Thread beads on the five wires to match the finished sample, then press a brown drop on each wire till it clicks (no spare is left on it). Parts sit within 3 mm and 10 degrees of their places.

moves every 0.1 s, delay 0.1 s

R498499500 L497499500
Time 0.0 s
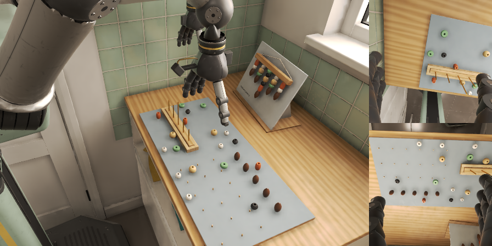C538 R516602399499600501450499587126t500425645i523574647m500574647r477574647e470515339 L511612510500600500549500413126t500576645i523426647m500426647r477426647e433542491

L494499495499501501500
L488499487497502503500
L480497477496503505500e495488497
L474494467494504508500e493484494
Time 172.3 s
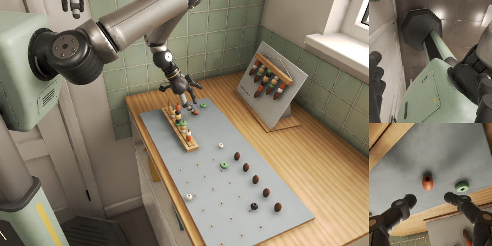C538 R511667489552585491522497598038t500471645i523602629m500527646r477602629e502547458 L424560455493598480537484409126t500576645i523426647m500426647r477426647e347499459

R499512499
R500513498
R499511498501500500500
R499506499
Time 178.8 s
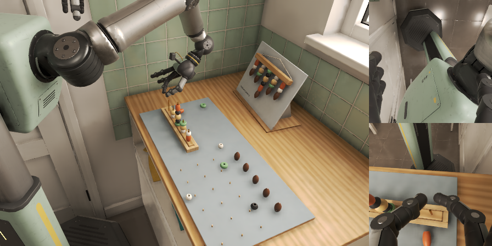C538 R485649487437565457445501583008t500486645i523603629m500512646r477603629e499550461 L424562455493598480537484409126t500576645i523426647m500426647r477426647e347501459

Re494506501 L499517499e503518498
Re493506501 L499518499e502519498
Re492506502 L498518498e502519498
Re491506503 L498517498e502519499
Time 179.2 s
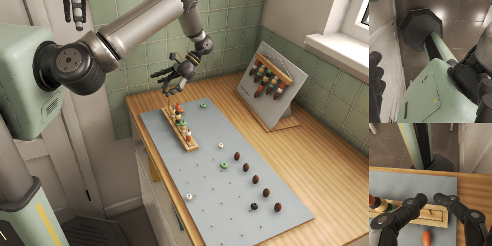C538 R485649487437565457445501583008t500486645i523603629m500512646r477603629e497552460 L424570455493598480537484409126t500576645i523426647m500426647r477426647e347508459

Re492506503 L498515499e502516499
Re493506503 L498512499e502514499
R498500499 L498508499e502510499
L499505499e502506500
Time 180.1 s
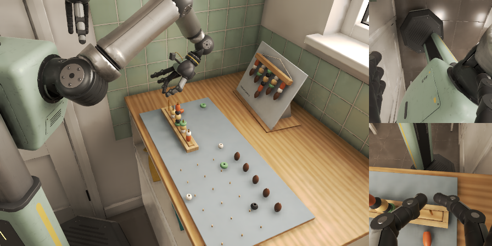C538 R485649487437564457445501583008t500486645i523603629m500512646r477603629e494555460 L424578455493598480537484409126t500576645i523426647m500426647r477426647e347516458

R515499507504500495500t500494500m500506500
R525499511506500492500t500491500m500509500
R531500514507500490500t500489500m500511500
R528499513507500491500t500489500m500511500
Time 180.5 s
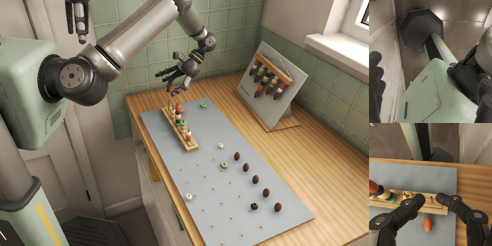C538 R490649490440569460445501583014t500483645i523603629m500515646r477603629e493554461 L424578455493598480537484409126t500576645i523426647m500426647r477426647e347517459

R520499509506499494500
R510499504508492500500
R502499501512482506500
R499499499519471512500
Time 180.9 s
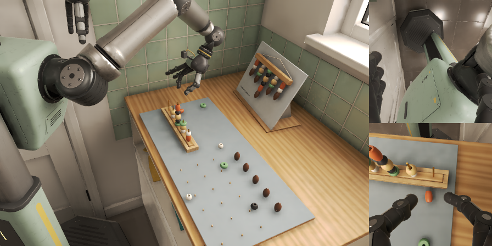C538 R501650495449579466441496581037t500472645i523603629m500527646r477603629e493553461 L424578455493598480537484409126t500576645i523426647m500426647r477426647e347516459

R499499499524462516500
R498499498526459518500
R498499499526459518500
R499499499526459518500
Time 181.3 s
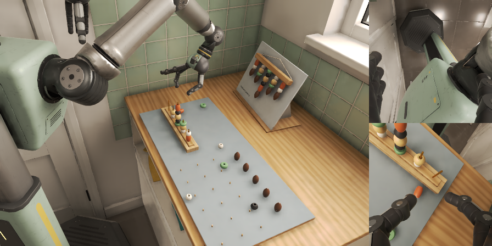C538 R501650495449579466417465542038t500471645i523603629m500527646r477603629e491550460 L424578455493598480537484409126t500576645i523426647m500426647r477426647e347516459

R499498500527458518500
R498499499527459518500e501501500
R499499499527459518500
R499499499526459518500e501503502
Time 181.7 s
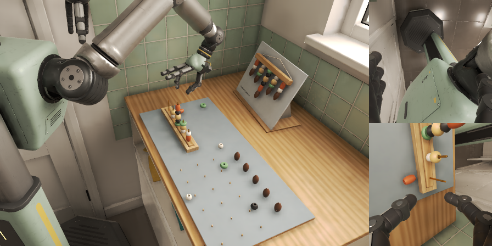C538 R501650495449579466431439461038t500471645i523603629m500527646r477603629e490548459 L424578455493598480537484409126t500576645i523426647m500426647r477426647e347516459

R499499499526458518500
R499499499527458518500e501503502
R498498499527458518500
R498499499526459518500e501504502
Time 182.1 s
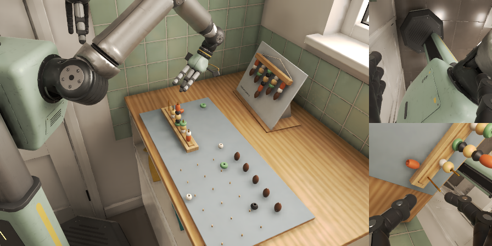C538 R501650495449579466488454412038t500471645i523603629m500527646r477603629e490548459 L424578455493598480537484409126t500576645i523426647m500426647r477426647e347516459

R499499499525460517500
R499499499521467515500e501504503
R498500499515476510500
R496507496511487502500
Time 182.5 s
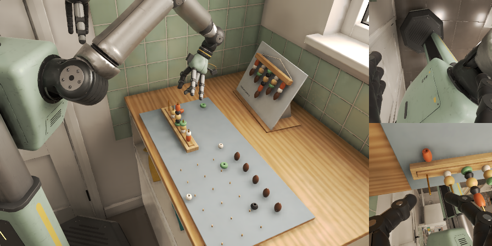C538 R501650495449579466547493412038t500471645i523603629m500527646r477603629e490548459 L424578455493598480537484409126t500576645i523426647m500426647r477426647e347517458

R494516492507496495500e510500486
R492529490507500491500e519506479
R492540490509500488500e526513475
R494538494508500489500e524517480
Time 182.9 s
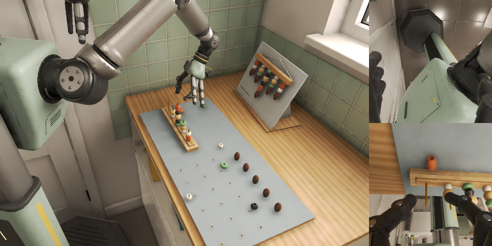C538 R499658493455585471557502418038t500471645i523603629m500527646r477603629e494548453 L423578455493598480537484409126t500576645i523426647m500426647r477426647e347517458

R497531497506500491500
R498521499
R498513499
R499507499
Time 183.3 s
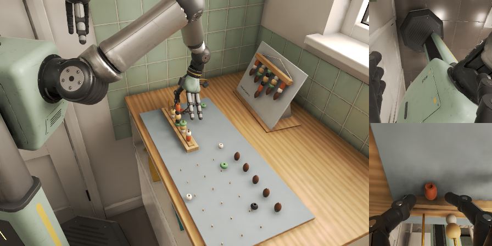C538 R498672491466592478558502418038t500471645i523603629m500527646r477603629e501554447 L424578455493598480537484409126t500576645i523426647m500426647r477426647e347516459

R499504499
R499502499
Rm500500501
hold
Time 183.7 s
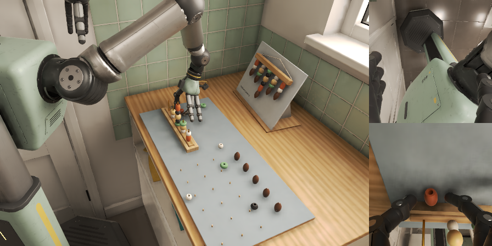C538 R498674491467592479558502418038t500471645i523603629m500528646r477603629e502555448 L423578455493598480537484409126t500576645i523426647m500426647r477426647e347516459

hold
R500501499502500501500t500501500m500499501
R501501498504500503500t500505500m500496501
Rt500508500m500493500
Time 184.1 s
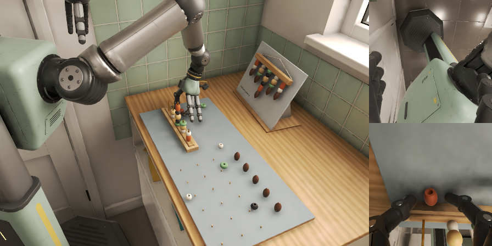C538 R498674491466592479557503418038t500471645i523603629m500527646r477603629e502555447 L423578455493598480537484409126t500576645i523426647m500426647r477426647e347517459

R500502499502500501500t500511500m500490500
Rt500512500m500489500
R499502501t500505500m500489500
Rt500505500m500488500
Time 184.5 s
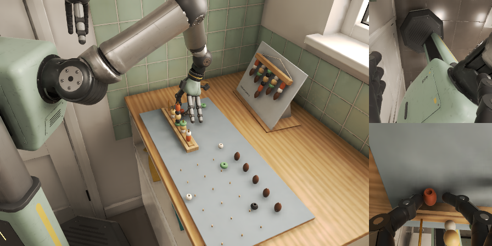C538 R499673490465592481557505418024t500482645i523603629m500524647r477603629e503555445 L424578455493598480537484409126t500576645i523426647m500426647r477426647e347516459

R498502501t500502499m500494498r500499501
R498499501t500506498i500498502m500489496r500497502
R498494501t500509497i500494505m500484494r500494505
R499486499t500507498i500492506m500490497r500494505
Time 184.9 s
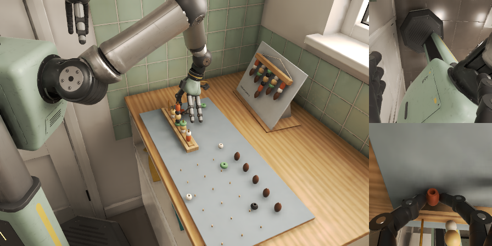C538 R499673491465592482557506418016t500485644i523602630m500519646r477602630e503555445 L424578455493598480537484409126t500576645i523426647m500426647r477426647e347517459

R499481498t500505499i500493506m500494499r500494505 L497499497
R498486498t500505498i500494505r500494505
Rt500504499i500493505m500494499r500493505
Rt500504499i500494504m500494499r500493505
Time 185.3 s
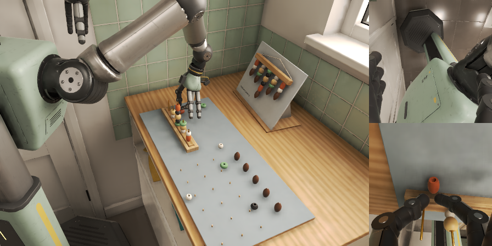C538 R499668491464592482557507418005t500490643i523594637m500513644r477594637e502552443 L423578455493598480537484409126t500576645i523426647m500426647r477426647e347516459

R500499500t500496502i500510491m500504502r500510492
R499499500501500499500t500491502i500512490r500509493
R498499498504501494500t500487502m500509502
R498499497508502488500t500487501m500510501r500505495
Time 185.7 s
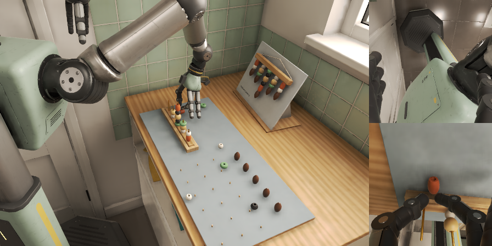C538 R499668491466592483557506418010t500487644i523594636m500514646r477598633e502552443 L424578455493598479537484409126t500576645i523426647m500426647r477426647e347516459

R499498496510503485500t500488501m500510501
R499499496510503485500t500492500i500505496
R499500497509502485500m500504500
R499501497509502486500i500504497
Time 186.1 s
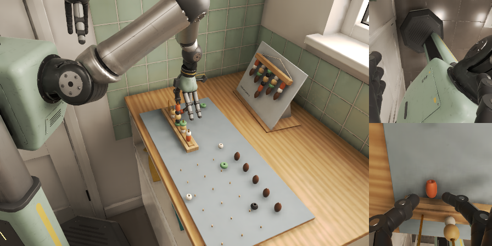C538 R499668490483598496556506417031t500475645i523596635m500524647r477602630e503548432 L423578455493598480537484409126t500576645i523426647m500426647r477426647e347516459

R498505498506501491500i500504496
R498510498i500504497
R499511499
R500509500
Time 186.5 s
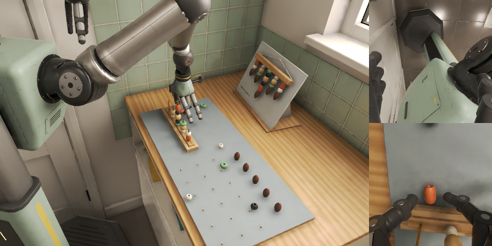C538 R499671490497600504555505417034t500473645i523601630m500525647r477602629e504548429 L423578455493598480537484409126t500576645i523426647m500426647r477426647e347516459

R499505500
R498502499
hold
hold
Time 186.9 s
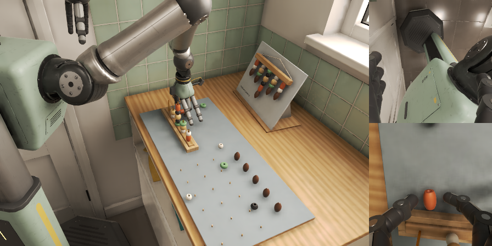C538 R499674490497600504555505417034t500473645i523602629m500526646r477602629e504549431 L424578455493598480537484409126t500576645i523426647m500426647r477426647e347516459

hold
Rt500502500m500499500
Rt500505500m500495500
Rt500509500m500492500
Rt500511500m500489500
R498501500t500505500m500489500
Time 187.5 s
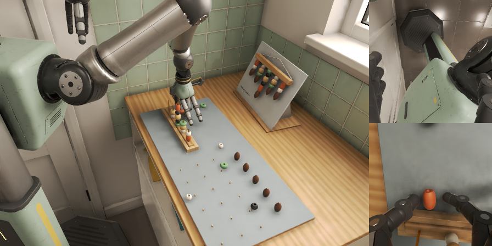C538 R499674490497600504555505417028t500477645i523602629m500523646r477602629e504549431 L424578455493598480537484409126t500576645i523426647m500426647r477426647e347516459

Rt500505500m500495500
R499500500t500504500m500495500
Rt500501499m500498499
Rt500503499i500498502m500493498r500499501
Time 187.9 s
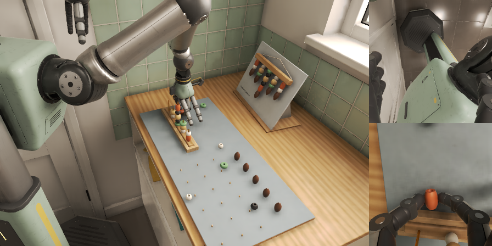C538 R499674490497600504555505417016t500483645i523602629m500517647r477602629e504549431 L423578455493598480537484409126t500576645i523426647m500426647r477426647e347516459

Rt500506497i500494505m500489496r500496503
Rr500494505
Ri500494505r500494505
Ri500494505r500494505
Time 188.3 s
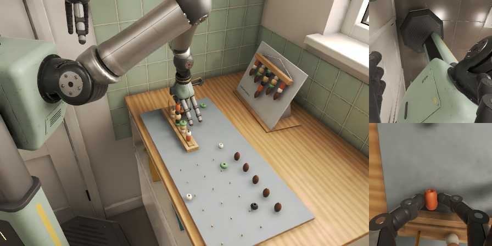C538 R499674490497600504555505417014t500484645i523598633m500516646r477599631e504550431 L424578455493598480537484409126t500576645i523426647m500426647r477426647e347516459

Ri500493505r500493505
Ri500493505r500493504
Rr500493504
Ri500495503r500493504
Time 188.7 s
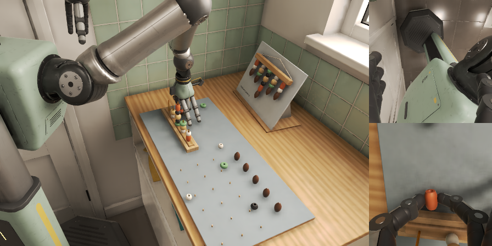C538 R499674490497600504555505417014t500484644i523591639m500516646r477591637e505550431 L424578455493598480537484409126t500576645i523426647m500426647r477426647e347516459

R499498500
R498495501r500495503
R496492506500502500500i500498501r500496503
R494491513500505500500i500497501r500496503
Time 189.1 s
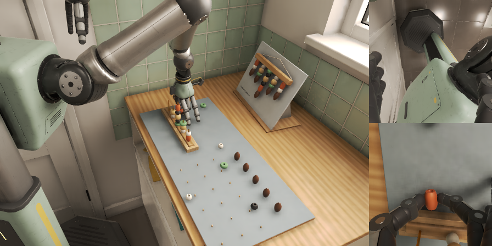C538 R499673490497600504555505417014t500484644i523586642m500516646r477585641e504549431 L424578455493598480537484409126t500576645i523426647m500426647r477426647e347516459

R492494522500508500500r500495503
R491499527500510500500i500497501r500495502
R491505525500509500500i500496502
R494508518501506500500
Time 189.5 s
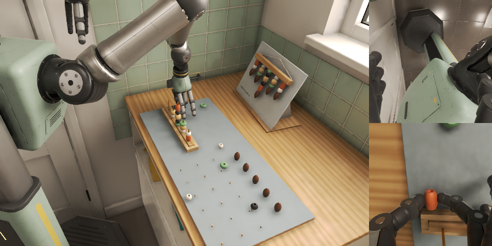C538 R497671498497600504547505412014t500484644i523583643m500516646r477580644e502549438 L423578455493598480537484409126t500576645i523426647m500426647r477426647e347516459

R496505509501503500500
R498501502
hold
hold
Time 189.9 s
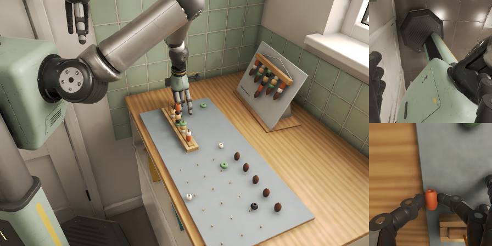C538 R495674504497600504540505409014t500484644i523580644m500516646r477578645e501551443 L424578455493598480537484409126t500576645i523426647m500426647r477426647e347516459

hold
hold
R500499499
hold
